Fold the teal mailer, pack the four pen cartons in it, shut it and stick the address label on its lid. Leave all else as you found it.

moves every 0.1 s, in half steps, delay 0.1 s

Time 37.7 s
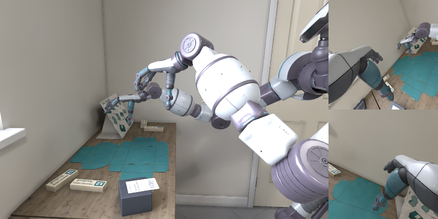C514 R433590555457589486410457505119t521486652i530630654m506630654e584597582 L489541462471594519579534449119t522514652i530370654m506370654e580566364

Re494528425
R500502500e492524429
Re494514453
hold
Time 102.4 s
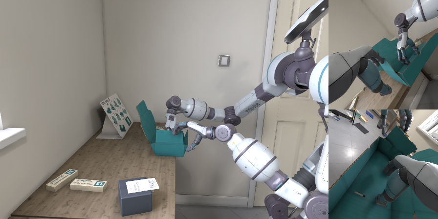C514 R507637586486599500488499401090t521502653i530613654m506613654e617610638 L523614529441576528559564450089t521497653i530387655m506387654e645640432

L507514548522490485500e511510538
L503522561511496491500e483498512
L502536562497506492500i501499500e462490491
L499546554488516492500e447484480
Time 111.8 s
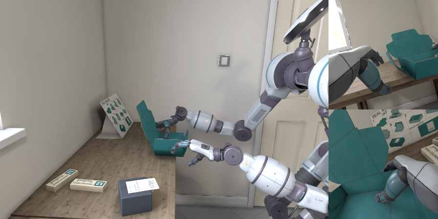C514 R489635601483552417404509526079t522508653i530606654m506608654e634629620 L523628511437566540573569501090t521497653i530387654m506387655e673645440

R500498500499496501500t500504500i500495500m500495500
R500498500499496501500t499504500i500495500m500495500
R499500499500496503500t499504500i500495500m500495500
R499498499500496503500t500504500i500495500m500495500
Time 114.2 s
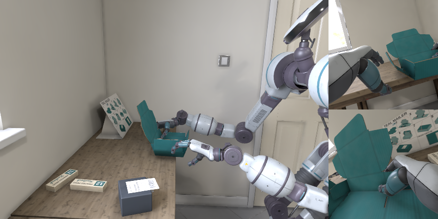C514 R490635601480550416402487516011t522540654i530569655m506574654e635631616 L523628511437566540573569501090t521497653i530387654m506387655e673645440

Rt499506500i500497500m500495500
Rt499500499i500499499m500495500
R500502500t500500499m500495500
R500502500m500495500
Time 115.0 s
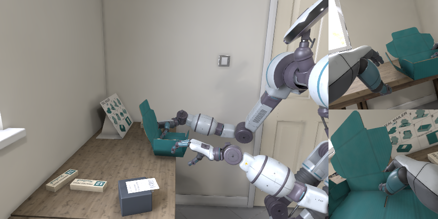C514 R490635601480550416402488516001t522544653i529567655m506565652e635631616 L523627512437567540573568500090t521497653i530387654m506387655e673645439

Rt504531486i500475488 L500464535493512496500
Rt504531486 L500462541491514497500
Rm501494497 L500466544490514499500
L504472548489516500500
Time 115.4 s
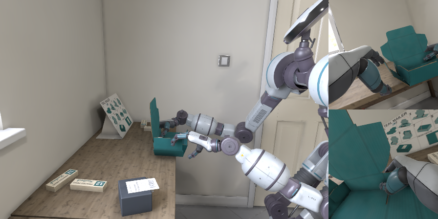C514 R490635601480550416402488516000t521547652i528565654m505563652e635631616 L523620520442571541574567489090t521497653i530387654m506387655e660643435

L506476549489514500500
L506482552490514499500
L506488555492512500500e455494504
L506496555493508499500e466498515
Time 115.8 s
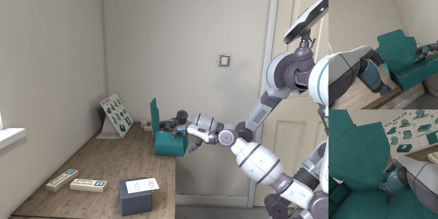C514 R490635601480550416402488516000t521547652i528565654m506563652e635631616 L524616529446574541573565478090t521497653i530387654m506387655e653642434

L506502555496504499500i500500501
L506506555e490504534
L506510549e488502519
L504508534e487498505
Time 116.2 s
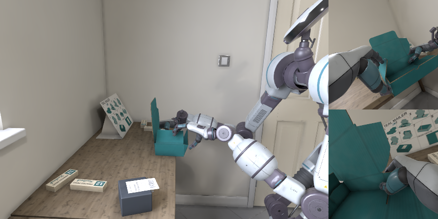C514 R490635601480550416402488516000t521547652i528565654m506563652e635631616 L525617540447575540572564475090t521497653i529387655m506387655e648642439

L503504517i501500500e493498499
Le497500497
hold
Li501501499
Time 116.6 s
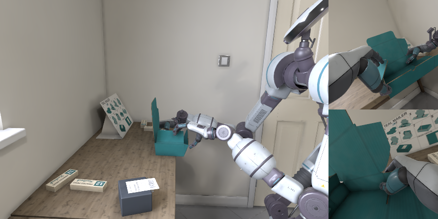C514 R490635601480550416402488516000t521547652i528565654m506563652e635631616 L526617543447575540572565475090t521497653i530386655m506387655e647642440

Rt504531487m501493496
hold
L500500500
L503498500
hold
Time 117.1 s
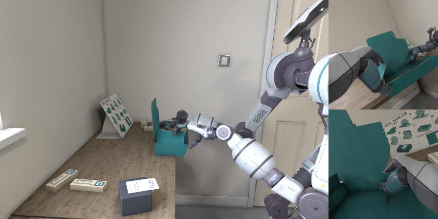C514 R490635601480550416402488516000t521547652i528565654m507563652e635631616 L526617543447575540572565475089t521497653i530387654m506387655e646642440

Li499500500
hold
Li499500501
hold
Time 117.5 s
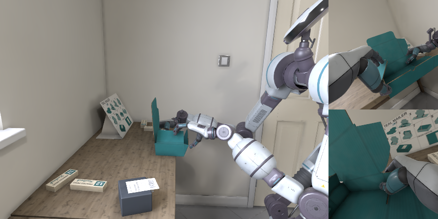C514 R490635601480550416402488516000t521547652i528565654m507563652e635631616 L526617543447575540572565475090t521497653i529387655m506387655e647642440

L499502501501500501500t500498500i500503501m500501500
R501502499500500503500t503530487m500492495 L500504511499498507500t500495500i500507500m500504500
R501502499502500504500 L502506524496496516500t500491500i501510500m500508500
R503502500500498506500 L501506525495498517500t500489500i501510500m500510500
R503502500500498506500 L496506516495502511500t500497501i501500500m500502500
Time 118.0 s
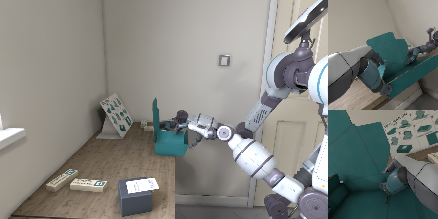C514 R490635601479550416402486516000t521547652i528565654m506563652e635632616 L526617545443572539569568475081t521493653i529392655m506391655e649643443

R504502498502500507500 L492506506495506509500t501486500i500506500m500502499
R503502497502500507500 L492506503493506507500t501489500i500504500
R503502497502500507500 L492506503492506509500t501491499m500503499
R503502497500500506500 L493506504492508509500t500498499i500504499m500504500
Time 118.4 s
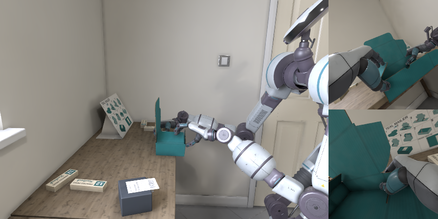C514 R491634601478550416403482515000t521547652i528565654m506563652e636632615 L525618547439569538563572471065t522482654i530397655m506395654e649643443

R504502498500500506500 L493508504489510506500t500498499i500504499m500505500
R504502498500498506500 L495508506486512500500i500504500
L493514507484516496500t500497500i500504500m500503500
L495526511481518493500
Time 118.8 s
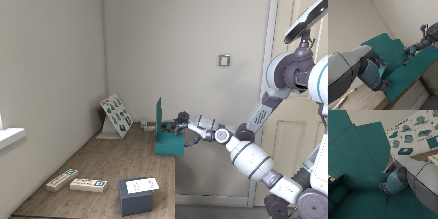C514 R492634601476549416404478515000t521547652i528565654m506563651e637633613 L524619548438570536558572462059t522480653i529401654m506400654e643641437

L495536509480520492500
L497540506480520492500
L498532496478522491500
L503520491477524489500t499498500i500503500m500502500
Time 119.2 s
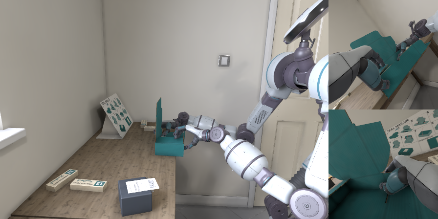C514 R492634601476549416404478515000t521547652i528565654m506563651e637633613 L524625550445577534556563446056t523478653i529402654m506402654e629633427

L504506487477524487500t499500500
L504502487477524484500t499501500i500502500m500502500e406416439
L500496489478524482500e405410449
L495494490478522479500t499506500i501497500m499500500
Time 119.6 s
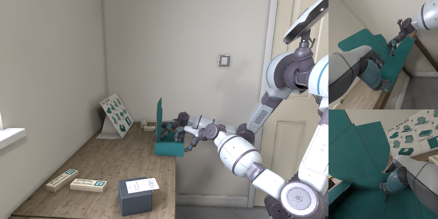C514 R492634600476549416404478514000t521547652i528565654m506563651e637633613 L525627548456585529550550429054t522477653i529404654m506401654e613620415

L494492492481522477500i501496500
L496494496487516482500
Li500499500
L501502499
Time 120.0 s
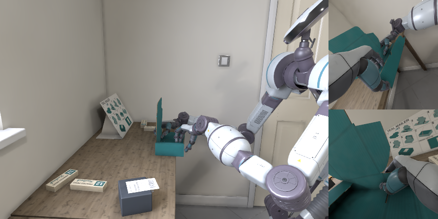C514 R492635600476549416404478514000t521547652i528565654m506563651e637633613 L525626546471593522544534417062t521483653i530400654m505400654e597604409

Rm501491494 Lm501502500
R500500500 L499500501500500500500
L499502501m501503500
hold
